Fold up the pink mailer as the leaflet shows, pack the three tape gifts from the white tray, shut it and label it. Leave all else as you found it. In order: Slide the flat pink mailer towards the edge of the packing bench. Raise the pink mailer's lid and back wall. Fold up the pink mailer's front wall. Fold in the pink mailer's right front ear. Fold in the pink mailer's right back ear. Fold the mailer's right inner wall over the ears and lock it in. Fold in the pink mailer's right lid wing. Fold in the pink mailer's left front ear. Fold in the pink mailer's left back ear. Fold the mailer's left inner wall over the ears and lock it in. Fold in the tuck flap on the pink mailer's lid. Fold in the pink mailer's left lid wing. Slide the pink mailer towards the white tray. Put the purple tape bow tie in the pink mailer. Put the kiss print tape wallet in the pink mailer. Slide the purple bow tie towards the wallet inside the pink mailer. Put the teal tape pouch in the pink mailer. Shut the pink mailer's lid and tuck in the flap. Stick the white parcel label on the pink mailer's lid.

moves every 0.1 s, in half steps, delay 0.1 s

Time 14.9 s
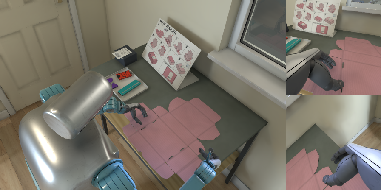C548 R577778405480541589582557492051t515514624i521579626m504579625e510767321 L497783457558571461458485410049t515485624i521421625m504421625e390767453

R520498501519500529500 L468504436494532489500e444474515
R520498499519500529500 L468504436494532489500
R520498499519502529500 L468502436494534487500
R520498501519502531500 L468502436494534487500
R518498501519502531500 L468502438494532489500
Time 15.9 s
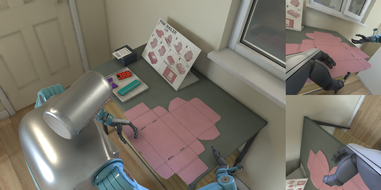C548 R587776405472495596543589517051t515514624i521579626m504579625e520762330 L482783427541557429417490445049t515485624i521421625m504421625e370753463

R506498499505500507500
R502498500
hold
hold
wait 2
Le507488521
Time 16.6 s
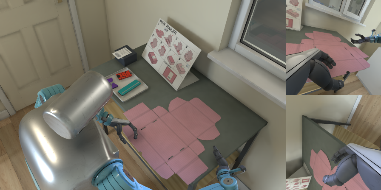C548 R588775405473489596536591521051t515514624i521579626m504579625e522761331 L482783427540556428417490446049t515485624i521421625m504421625e370753464

Le515474544
Le520468552
Le521468547
Le523468543
Le522470539
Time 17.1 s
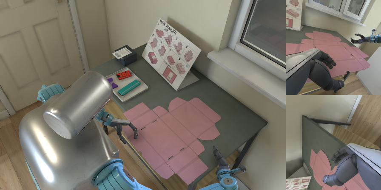C548 R588775405473489596536591521051t515514624i521579626m504579625e522761331 L482783427540556428417490445049t515485624i521421625m504421625e374747473

Le524472535
Le523472533
Le525472531
L500502500e525474529
L503514504e519486517
